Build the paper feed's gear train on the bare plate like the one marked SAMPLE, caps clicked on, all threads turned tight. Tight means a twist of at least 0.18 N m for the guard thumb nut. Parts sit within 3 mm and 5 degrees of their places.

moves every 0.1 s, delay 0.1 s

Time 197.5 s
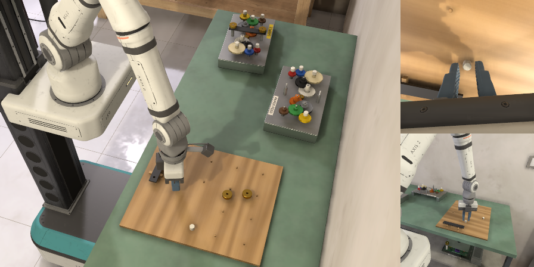C550 R484758420500600500504500400022e452617451

R500504500
hold
hold
R500500500500500500478
hold
hold
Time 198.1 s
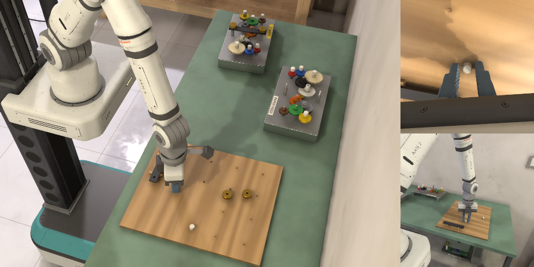C550 R484760420501600500504500400020e454618450

hold
hold
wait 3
R500488500
R502476502
R511467509
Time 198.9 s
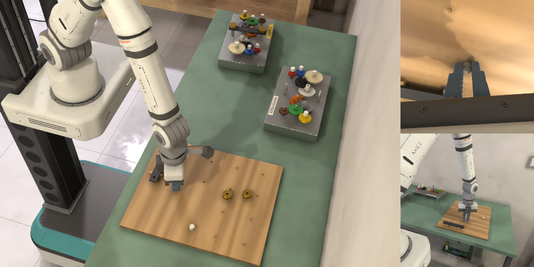C550 R484758420500600500504500400012e453618451

R523467517
R536475525
R543486530
R546492532501500500500
R546493532
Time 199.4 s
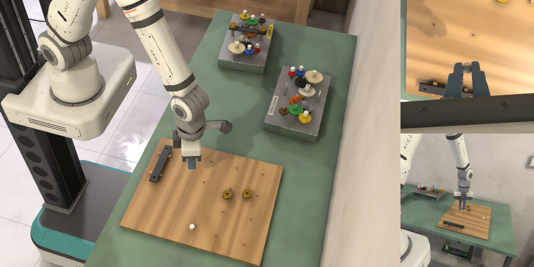C550 R497745429500600499504499400012e452612463

R546492533
R546492533
R546492532
R546492532
R546492532
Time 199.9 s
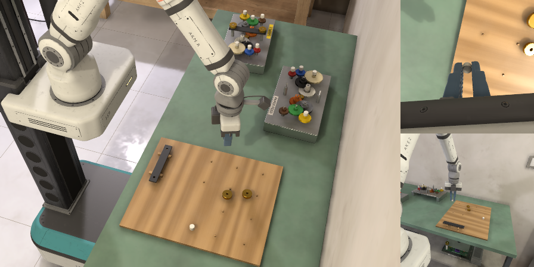C550 R522741445500600500504500400012e463615471

R546492532
R545493532
R545493532
R546493532
R546495532
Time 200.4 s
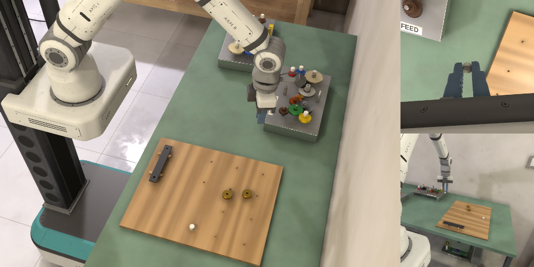C550 R545737462500600500504500400012e474622479

R546498532
R544502532
R538505527
R529507521
R516505511
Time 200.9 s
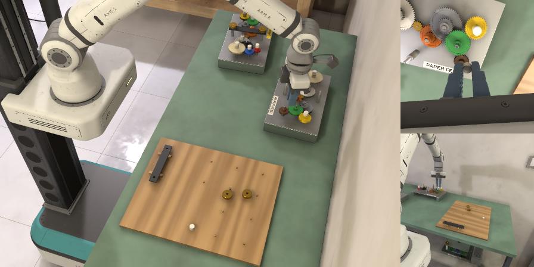C550 R568737478500600500504500400012e487634486

R505504504
hold
hold
R500500499500499500500
hold
